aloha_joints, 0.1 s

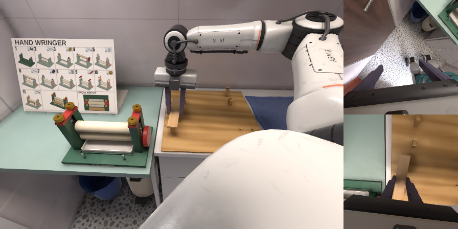R joints 122 72 -124 105 -82 84 85, 420 -402 946, 0 0 -100, -82 -57 -1, 35. L joints -12 129 43 110 135 -98 42, 335 285 1176, 0 0 -100, 0 -100 0, 128. Torso joints 358. Base. Head -48 42. Camera 127 -62 1333, 50 -55 -67, -74 -67 0
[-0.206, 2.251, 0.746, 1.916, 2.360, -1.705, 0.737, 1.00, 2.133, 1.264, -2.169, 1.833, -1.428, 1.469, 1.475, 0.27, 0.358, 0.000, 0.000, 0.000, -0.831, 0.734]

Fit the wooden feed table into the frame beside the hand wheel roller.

[-0.207, 2.251, 0.746, 1.916, 2.359, -1.705, 0.736, 1.00, 2.153, 1.242, -2.141, 1.832, -1.401, 1.507, 1.434, 0.19, 0.358, 0.000, 0.000, 0.000, -0.830, 0.734]
